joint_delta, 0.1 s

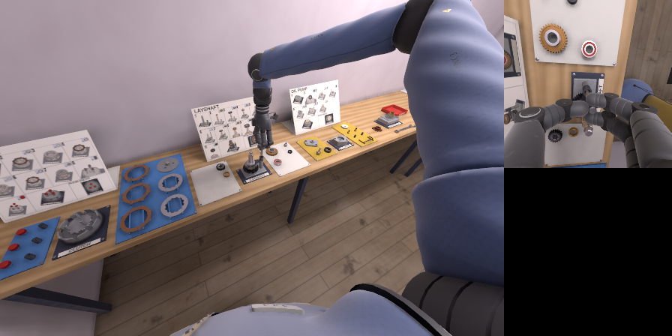R joints 113 28 -122 95 -71 25 -43, 795 -178 954, -12 0 -99, -96 -27 12, 0, tips 0 -10 158, 15 6 160, -15 6 160. Torso joints 661. Camera 138 -19 1479, 70 -12 -71, -17 -99 0

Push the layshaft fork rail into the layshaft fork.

R495500499500502495501500t500500499i500500500m500499500
